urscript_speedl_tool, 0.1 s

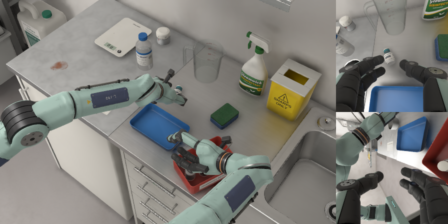R 6 1011 662, -70 44 56, 34 90 -28, 39, tips 0 -31 177, 15 30 179, -15 30 179. L -6 1101 961, 31 73 61, 81 13 -57, 34, tips 0 29 176, 15 -27 178, -15 -27 178. Camera 1202, -2 78 62, 100 2 0

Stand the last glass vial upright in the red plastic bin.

speedl(in_tool([0.000, 0.000, 0.000, 0.00, 0.00, 0.00]), a=5) # right
rq_move(191) # right
set_thumb([0.000, 0.000, 0.000]) # right
set_index([0.000, 0.000, 0.000]) # right
set_middle([0.000, 0.000, 0.000]) # right
speedl(in_tool([0.017, -0.040, 0.037, 0.05, 0.11, -0.18]), a=5) # left
rq_move(198) # left
set_thumb([0.000, 0.000, 0.000]) # left
set_index([0.000, 0.000, 0.000]) # left
set_middle([0.000, 0.000, 0.000]) # left
